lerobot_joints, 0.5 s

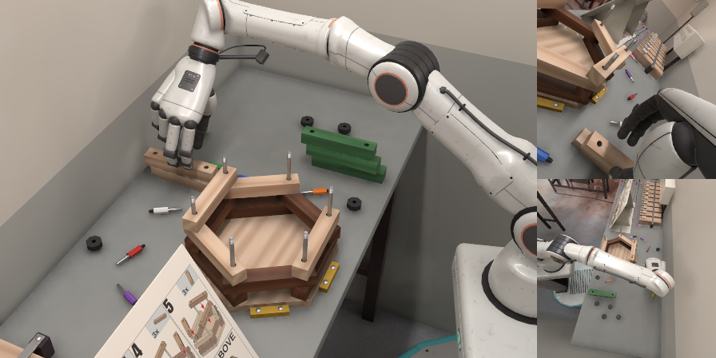R joints 27 54 41 4 106 -142, 752 -195 89, 13 -3 -99, 23 97 0, 45, tips 21 33 177, 34 99 178, 9 100 178, -14 58 93, -30 56 84. Torso joints 404. Base. Camera 424 879 969, 11 -75 -65, -99 -15 0
{"j1.pos": 26.5, "j2.pos": 54.0, "j3.pos": 41.4, "j4.pos": 4.3, "j5.pos": 106.1, "j6.pos": -142.1, "grip.pos": 33, "thumb_x.pos": 21.0, "thumb_y.pos": 33.0, "thumb_z.pos": 176.7, "index_x.pos": 33.9, "index_y.pos": 99.4, "index_z.pos": 177.8, "middle_x.pos": 9.4, "middle_y.pos": 99.6, "middle_z.pos": 178.1, "ring_x.pos": -13.9, "ring_y.pos": 57.6, "ring_z.pos": 93.4, "little_x.pos": -29.9, "little_y.pos": 55.6, "little_z.pos": 84.3, "t1.pos": 404.5, "forward.pos": 0.0, "left.pos": 0.0, "turn_left.pos": 0.0}

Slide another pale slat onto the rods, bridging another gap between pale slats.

{"j1.pos": 26.4, "j2.pos": 53.6, "j3.pos": 44.2, "j4.pos": 6.0, "j5.pos": 103.0, "j6.pos": -142.0, "grip.pos": 28, "thumb_x.pos": 21.0, "thumb_y.pos": 37.5, "thumb_z.pos": 176.7, "index_x.pos": 33.9, "index_y.pos": 95.9, "index_z.pos": 177.8, "middle_x.pos": 9.4, "middle_y.pos": 94.6, "middle_z.pos": 178.1, "ring_x.pos": -14.1, "ring_y.pos": 57.7, "ring_z.pos": 93.1, "little_x.pos": -29.5, "little_y.pos": 55.7, "little_z.pos": 84.4, "t1.pos": 404.5, "forward.pos": -0.1, "left.pos": 0.1, "turn_left.pos": 0.0}
